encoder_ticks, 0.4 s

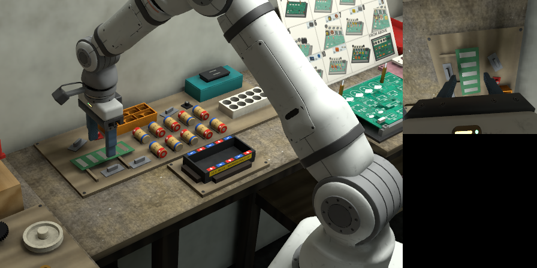R joints 9 43 91 0 45 -78, 645 -93 39, 1 0 -100, 93 -36 1, 64. Torso joints 463. Camera -92 792 848, 40 -72 -56, -86 -51 5
2151,2534,3089,2050,2565,1161,64,463

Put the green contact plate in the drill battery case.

2152,2557,3089,2050,2542,1160,64,463
